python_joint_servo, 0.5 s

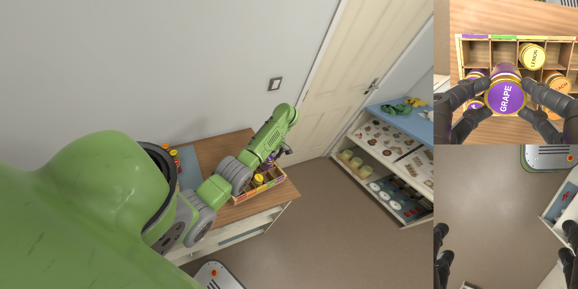R joints 30 -37 92 64 105 165 -15, 379 -370 1065, 0 0 -100, 0 100 0, 126, tips 18 -74 147, 18 74 147, -18 74 147, -18 -74 147. L joints -2 23 52 34 124 142 103, 618 184 1058, -1 1 -100, -92 38 1, 32, tips 19 24 146, 18 -24 146, -18 -22 146, -18 22 146. Torso joints 820. Base. Head 42 47. Camera 93 53 1667, 50 46 -73, 67 -74 0
right.servo_j([0.527, -0.643, 1.599, 1.109, 1.829, 2.879, -0.269])
right.gripper.move(0.126)
right.move_thumb(0.018, -0.074, 0.147)
right.move_index(0.018, 0.074, 0.147)
right.move_middle(-0.018, 0.074, 0.147)
right.move_ring(-0.018, -0.074, 0.147)
left.servo_j([-0.028, 0.406, 0.905, 0.601, 2.165, 2.479, 1.805])
left.gripper.move(0.032)
left.move_thumb(0.019, 0.024, 0.146)
left.move_index(0.018, -0.024, 0.146)
left.move_middle(-0.018, -0.022, 0.146)
left.move_ring(-0.018, 0.022, 0.146)
torso.move(0.820)
base.move(0.000, 0.000, 0.000)
head.move(0.733, 0.822)

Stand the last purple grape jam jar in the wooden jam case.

right.servo_j([0.529, -0.650, 1.604, 1.112, 1.829, 2.881, -0.272])
left.servo_j([-0.112, 0.721, 0.568, 0.544, 2.292, 2.306, 2.014])
left.gripper.move(0.017)
left.move_thumb(0.018, 0.006, 0.140)
left.move_index(0.018, 0.001, 0.137)
left.move_middle(-0.018, 0.002, 0.137)
left.move_ring(-0.018, 0.000, 0.137)
head.move(0.730, 0.821)
